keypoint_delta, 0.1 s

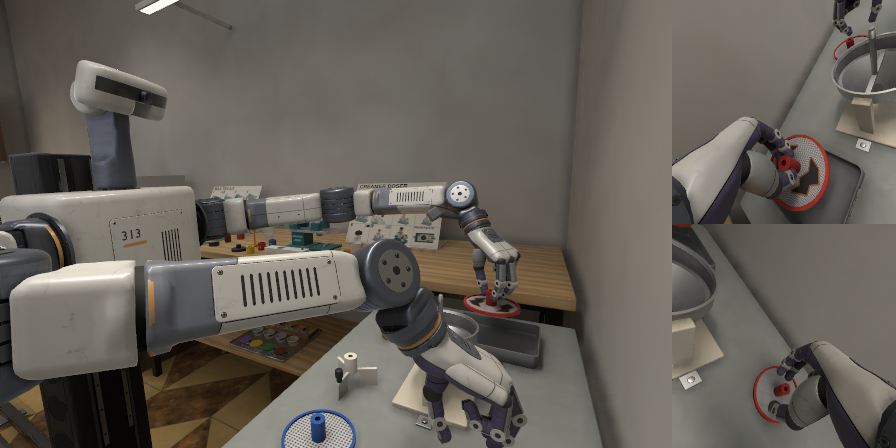R 142 307 347, -1 100 0, 100 1 -10, 36, tips 15 21 124, 24 73 125, 6 73 125, -10 40 66, -21 39 60. L 324 267 682, 0 100 0, -41 0 91, 13, tips 15 -33 124, 24 -60 125, 7 -62 125, -10 -42 56, -22 -42 51. Base. Camera 393, -1 15 99, 100 4 0

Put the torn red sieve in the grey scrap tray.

R519505468502500500502500500t500500500i500500500m500500500r500500500l500500500 L513532511506500489495500513t501484495i499507498m500508497r499500501l500500500 B500500500
